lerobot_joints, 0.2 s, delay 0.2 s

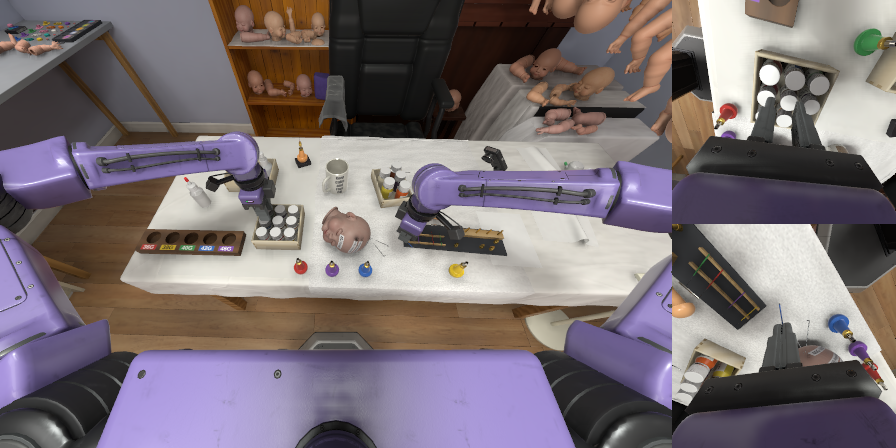R joints 120 51 49 123 -61 -77 29, 417 -190 109, 1 2 -100, -83 55 0, 0. L joints 117 45 53 107 -52 -82 -14, 486 199 129, -1 -1 -100, 100 0 -1, 26. Torso joints 700. Base. Head 0 58. Camera 119 0 651, 53 0 -85, 0 -100 0
{"right_j1.pos": 119.9, "right_j2.pos": 51.5, "right_j3.pos": 49.1, "right_j4.pos": 123.2, "right_j5.pos": -61.4, "right_j6.pos": -76.7, "right_j7.pos": 28.9, "right_grip.pos": 1, "left_j1.pos": 117.3, "left_j2.pos": 45.0, "left_j3.pos": 52.9, "left_j4.pos": 106.8, "left_j5.pos": -51.7, "left_j6.pos": -81.6, "left_j7.pos": -14.2, "left_grip.pos": 28, "t1.pos": 700.1, "forward.pos": 0.0, "left.pos": 0.0, "turn_left.pos": 0.0, "pan.pos": -0.1, "tilt.pos": 58.1}

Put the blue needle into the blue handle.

{"right_j1.pos": 110.2, "right_j2.pos": 69.1, "right_j3.pos": 58.9, "right_j4.pos": 132.2, "right_j5.pos": -59.4, "right_j6.pos": -59.0, "right_j7.pos": -18.7, "right_grip.pos": 0, "left_j1.pos": 109.0, "left_j2.pos": 41.1, "left_j3.pos": 56.4, "left_j4.pos": 78.5, "left_j5.pos": -45.5, "left_j6.pos": -87.1, "left_j7.pos": -34.4, "left_grip.pos": 28, "t1.pos": 700.5, "forward.pos": 0.1, "left.pos": 0.0, "turn_left.pos": 0.0, "pan.pos": -0.1, "tilt.pos": 57.9}
